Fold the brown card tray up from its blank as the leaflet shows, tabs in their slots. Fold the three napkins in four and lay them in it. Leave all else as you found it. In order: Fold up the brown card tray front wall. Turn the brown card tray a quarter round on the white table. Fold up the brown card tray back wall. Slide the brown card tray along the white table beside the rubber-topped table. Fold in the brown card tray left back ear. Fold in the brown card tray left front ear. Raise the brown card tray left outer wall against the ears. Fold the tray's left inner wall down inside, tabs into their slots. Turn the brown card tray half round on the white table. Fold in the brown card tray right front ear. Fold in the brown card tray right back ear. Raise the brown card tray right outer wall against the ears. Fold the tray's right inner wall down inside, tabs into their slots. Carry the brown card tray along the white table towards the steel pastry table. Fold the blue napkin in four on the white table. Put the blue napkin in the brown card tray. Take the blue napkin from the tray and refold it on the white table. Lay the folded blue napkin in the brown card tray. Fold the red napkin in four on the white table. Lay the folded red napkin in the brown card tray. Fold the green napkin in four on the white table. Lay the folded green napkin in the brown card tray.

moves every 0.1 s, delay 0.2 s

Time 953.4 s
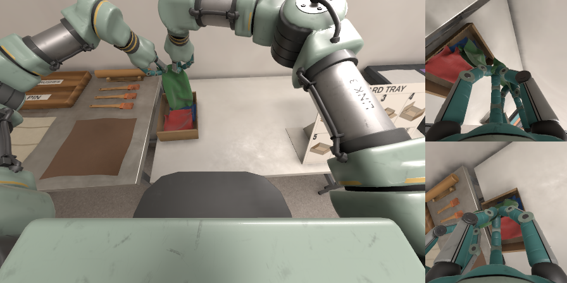C557 R469575387481585550557551436004t500494647i510508648m490506647e541523321 L450577384524581553487449585003t500507647i508492647m491494647e387541304 E500557

R503506480498500500500 L502506482
R503505486 L502504487498500500500
R502502492
L501500497
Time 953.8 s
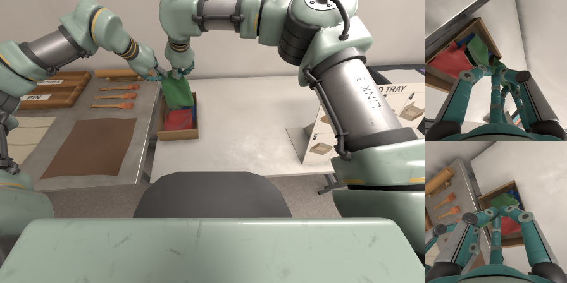C557 R470577381481586548558549435004t500494647i510508648m490506647e544522321 L450579378524583551488451586003t500507647i508492647m491494647e384542302 E500557

R501499498499500500500
hold
hold
hold
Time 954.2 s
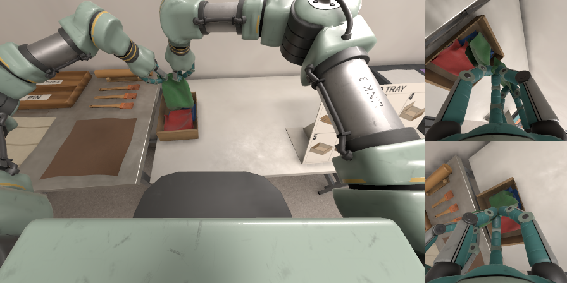C557 R470578379482586548558549434004t500494647i510508648m490506647e545522321 L450580377524583550488452587003t500507647i508492647m491494647e384543302 E500557

R501500493e499498499 L501500493
R502502487499499499500 L502502487499501500500
R502503481498499499500 L502503481498501500500
R503504479497499499500 L502503480497501500500
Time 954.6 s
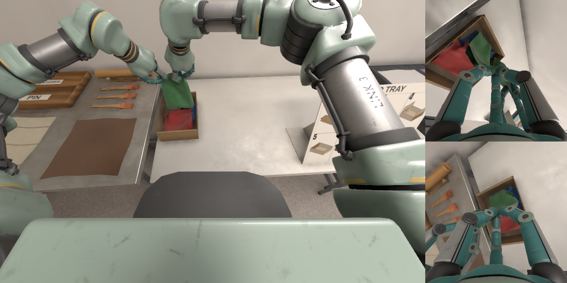C557 R470579378482586547558548434004t500494647i510508648m490506647e545521321 L450580376524583550488452587003t500507647i508492647m491494647e384543302 E500557

R503504479497499500500 L502504479497501500500
R503505479497499500500 L503505480497501500500
R503506480497499500500 L502506481497501500500
R502507480497500500500 L502506481497501500500
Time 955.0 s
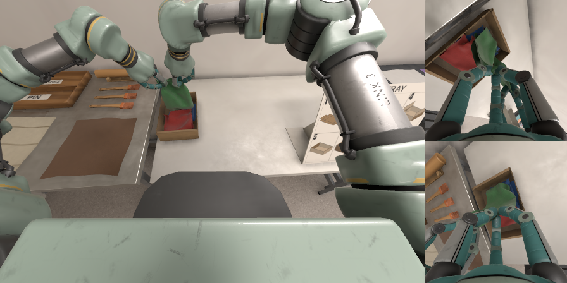C557 R470580372482588544559546433004t500494647i510508648m490506647e546519321 L451582370525585547489454588003t500507647i508492647m491494647e382543300 E500557

R502507480497500500500 L502506481497501500500
R502507480497500500500 L502507481497501500500
R503507480497499499500 L502507481497501500500
R503507482497499499500 L502507482497501500500
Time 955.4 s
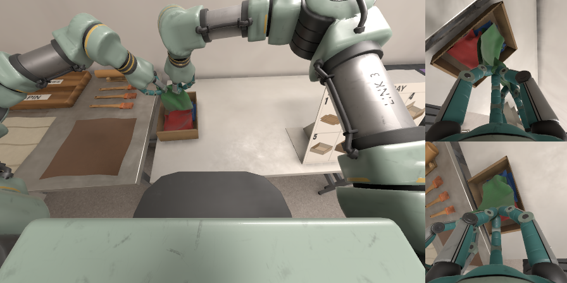C557 R470583366482589541559544432004t500494647i510508648m490506647e548519321 L451585364525586544490457590003t500507647i508492647m491494647e380544298 E500557

R502505487 L502504487
L502502493
hold
hold
